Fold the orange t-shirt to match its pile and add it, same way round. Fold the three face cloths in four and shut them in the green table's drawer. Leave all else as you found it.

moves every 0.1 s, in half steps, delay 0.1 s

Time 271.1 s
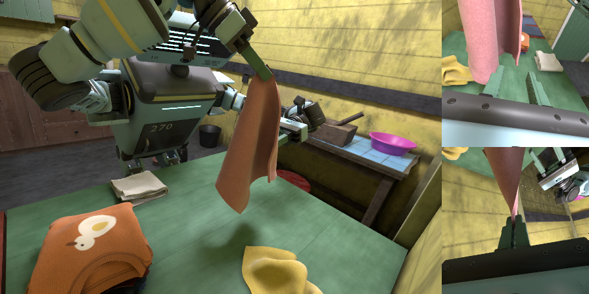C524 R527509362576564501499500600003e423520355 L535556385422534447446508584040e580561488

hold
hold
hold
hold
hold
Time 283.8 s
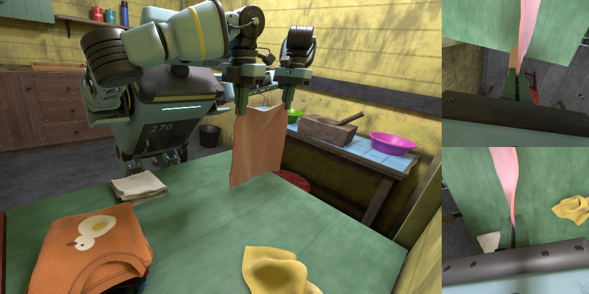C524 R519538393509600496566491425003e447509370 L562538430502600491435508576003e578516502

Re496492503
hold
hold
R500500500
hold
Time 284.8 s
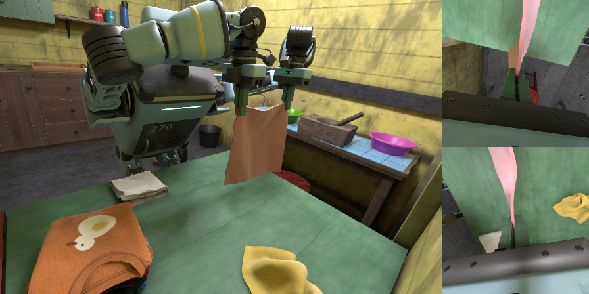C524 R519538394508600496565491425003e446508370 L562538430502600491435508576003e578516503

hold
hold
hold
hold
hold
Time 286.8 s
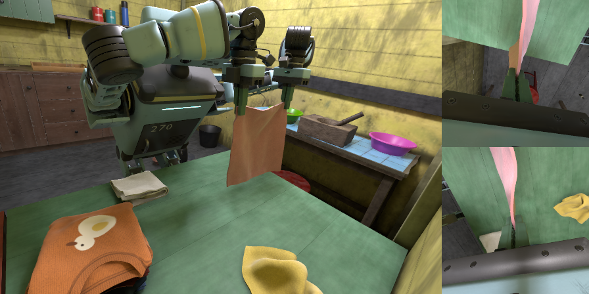C524 R519538396508600495565491425003e447508371 L561538432503600492435509575003e578516505

R496506530499502502500 L498506530502500496500
R500510527496500503500 L502508528
R504512520498500504500 L505510521503498499500
R506516514 L508514515503498499500
R511520505503500504500 L510520507504500500500e503504513
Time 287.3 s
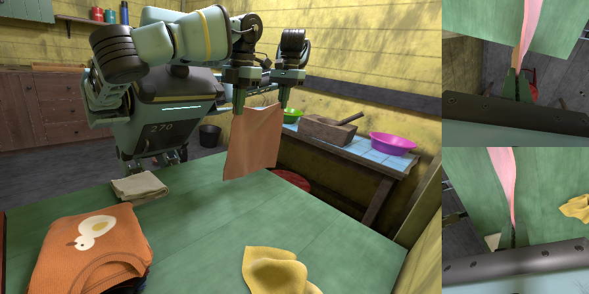C524 R519541403505600494565492424003e450508373 L562540440505600493435509575003e580518510

R514526498506500505500 L513524500505500503500
R516526495506500505500 L516524495506500505500
R516522490504500504500 L516524490
R517518484 L516520486504500502500
R516516481502500501500 L516516481504498502500
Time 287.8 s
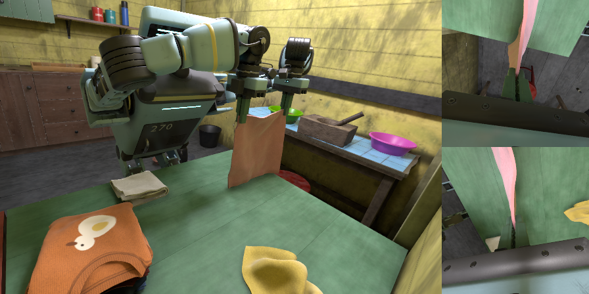C524 R522546402501600498565497424003e453512373 L565546439503600497435504576003e580520510

R517516479504500502500 L516514477503498504500
R518516478 L518514478501500503500
R518514478502502501500 L517516479502500501500
R517516479502502501500e507504504 L517518479502500501500
R516518481504500502500 L517518479502500501500
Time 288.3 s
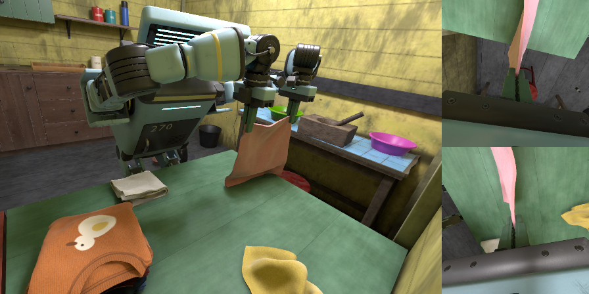C524 R527551396500600500565500424003e456515373 L570550434501600500435500576003e581522505

R518516482 L517516479501500503500
R517516479501500503500 L516516481501500503500
R517516479 L516516481502500501500
R516516481502500501500 L517516479502500501500
R516518481502500501500 L517518479504500502500
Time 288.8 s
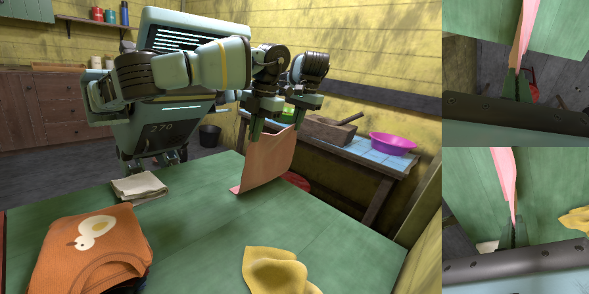C524 R531555391498600502565503424003e459518374 L575555428499600502435498576003e581524500

R516518481502500501500 L516518481e497502483
R515518483502500501500 L513518482502498501500e496498485
R515518483 L513518482501498503500
R515520483502500501500 L516520481
R515520483 L516520481
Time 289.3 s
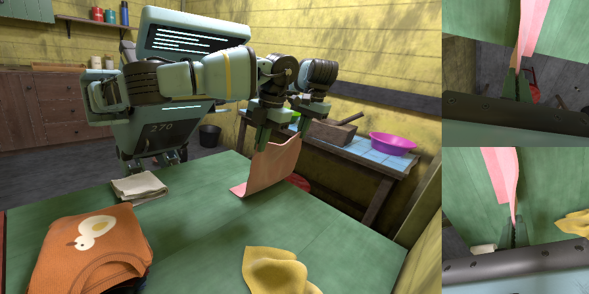C524 R536560386497600503565505424003e462522376 L579560423497600504434496575003e580525495

R515520483 L515520483
R515520483 L513520484
R515520483 L513522484
R515522483 L515522483
R514524485 L515522483
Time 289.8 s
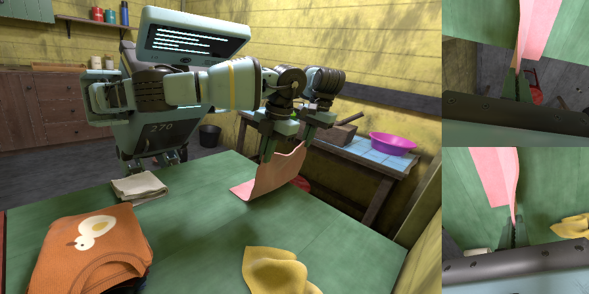C524 R540566381497600504565505424003e466525378 L583566418497600504435495575003e580528491

R514522485 L513522484
R513522484 L513522484
R513524484 L513522484
R513524487 L513524487
R513520488 L511524487
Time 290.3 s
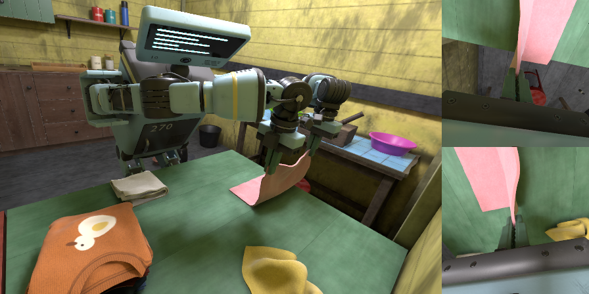C524 R544573376497600504565505424003e470530381 L587573413497600504435495575003e579532486

R510518489 L510520489
R507514490 L507514490
R506510492 L505510494
R504506497
R500502500
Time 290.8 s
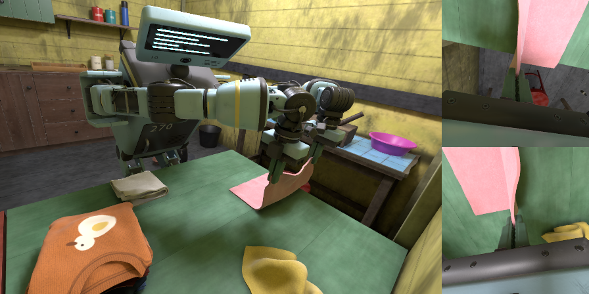C524 R546577374497600504565505424003e472532383 L589577411497600504435496576003e578533484

hold
hold
hold
L500500500502500501500
hold
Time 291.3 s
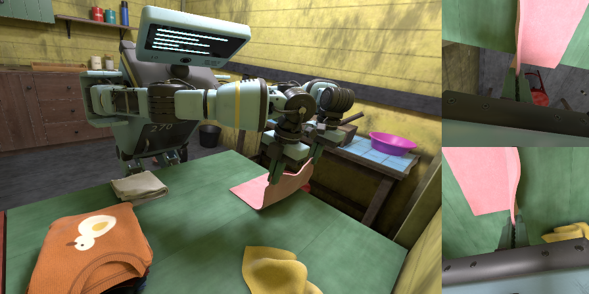C524 R546577374497600504565505424003e472532383 L589577411498600504435496576003e578533484

hold
hold
hold
R499502502496500498500 L499502502496500498500
R496502503494500495500 L496504503494500495500
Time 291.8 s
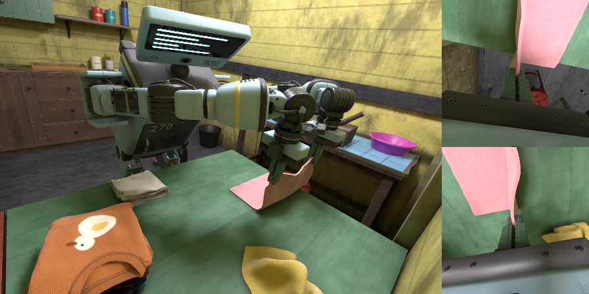C524 R546577374497600504565505424003e472532382 L589577411498600504435495576003e579534485

R493504505490500493500 L496504507490500493500
R491506509486500488500e464484464 L493506510487500489500e512498542
R489508513485502486500 L493510514484500487500e514498547
R486510515485502486500 L490510515482500487500
R485512517487500487500 L487510516484500487500
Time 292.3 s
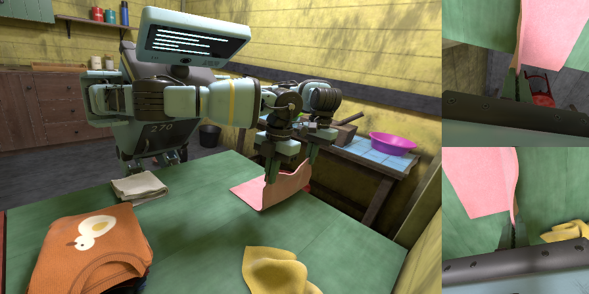C524 R544579376507599491564489424003e462529373 L588579414507599492435511576003e582534496

R485512517487500489500 L487512518486500488500
R485512517487500489500 L487512518487500489500
R484512519487500489500 L487512518487500489500
R484512519487500489500 L486514520487500489500
R482514518487500489500 L486514520486500488500
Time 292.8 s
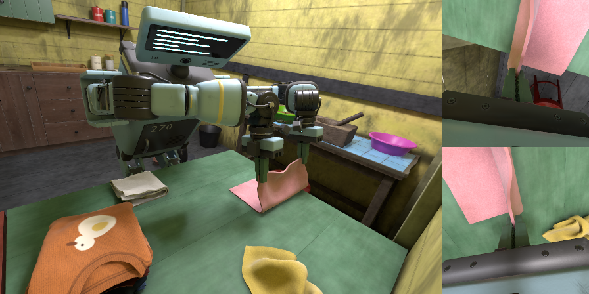C524 R540582381517597480563474427003e457528369 L584582418517597480437526574003e584536505

R485514517487500489500 L487514518487500489500
R486514515488500492500 L487514516489500490500
R486516515490500493500 L487516516489500490500
R486518515491500491500e493494496 L487518516488500492500
R486518515489500490500 L488518514488500492500
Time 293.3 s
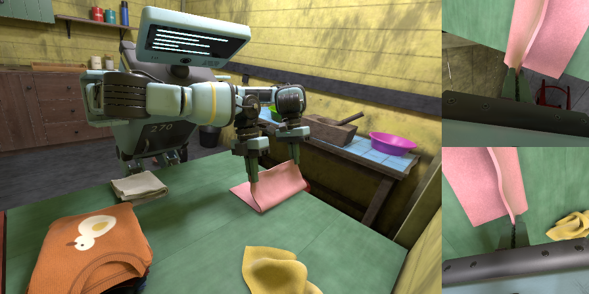C524 R536586386527591469559459431003e453527366 L580586423527591469441541569003e585540516

R487518516488500492500 L488518514489498490500
R487520516490500493500 L488520514491500491500
R487520513490500493500 L490520515491500491500
R487520513491500491500 L488520514488500492500
R488520514491500491500 L488520514488500492500
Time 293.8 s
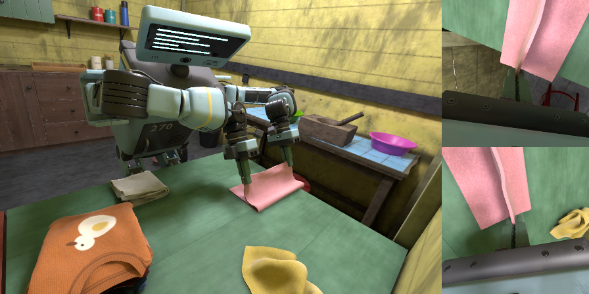C524 R532591390533586461556449435003e453527366 L577591427534586461444551565003e585542521

R488520514490500493500 L491518513491500491500
R488520514492500494500 L491520513493500492500
R487520512494500495500 L489522513494500495500
R487520512494500495500 L489520513496500496500
R489520513494500495500 L492518512496500496500
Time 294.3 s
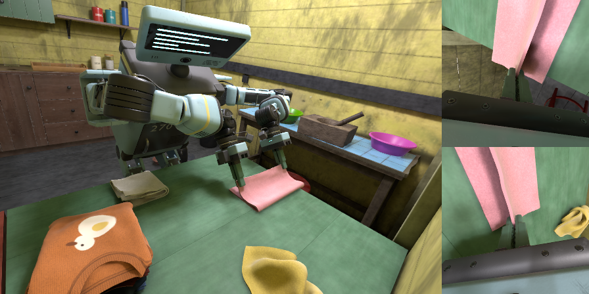C524 R529596393539580455552440439003e455529367 L574597431539580454448560561003e584547525

R492518512e510502507 L493516510496500496500
R494512508496500498500 L494512508496500498500e498498504
R496508504 L495508506496500498500e498498504
hold
L500502500
